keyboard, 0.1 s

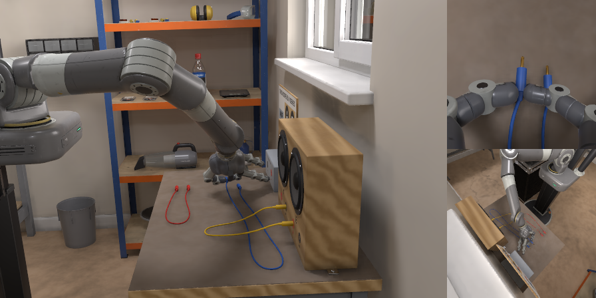R -4 498 1428, -1 73 69, 98 -12 14, 5, tips 0 -16 158, 30 125 155, 0 12 160, -30 127 155. Camera 537, -1 26 96, 100 3 0

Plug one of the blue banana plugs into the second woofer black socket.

> a2 r10 s13 k1 e3 j1 x5
